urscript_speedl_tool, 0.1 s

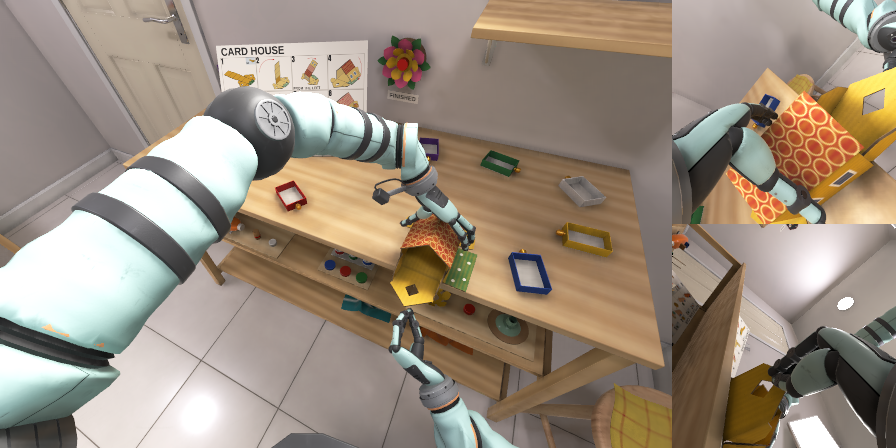R 106 543 237, 16 -13 98, -91 -42 9, 0, tips 11 36 102, 19 40 105, 3 41 105. L 172 480 376, 0 100 0, -87 0 48, 81, tips 13 24 95, 18 -102 96, 3 -103 97. Base. Camera 548, -4 75 65, 100 5 0

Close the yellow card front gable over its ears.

speedl(in_tool([0.000, 0.000, 0.000, 0.00, 0.00, 0.00]), a=5) # right
rq_move(254) # right
set_thumb([0.000, 0.000, 0.000]) # right
set_index([0.000, 0.000, 0.000]) # right
set_middle([0.000, 0.000, 0.000]) # right
speedl(in_tool([0.000, -0.001, 0.005, 0.00, 0.00, 0.00]), a=5) # left
rq_move(0) # left
set_thumb([0.000, -0.073, 0.034]) # left
set_index([0.000, 0.044, 0.027]) # left
set_middle([0.000, 0.024, 0.003]) # left
set_base([0.000, 0.000, 0.00])
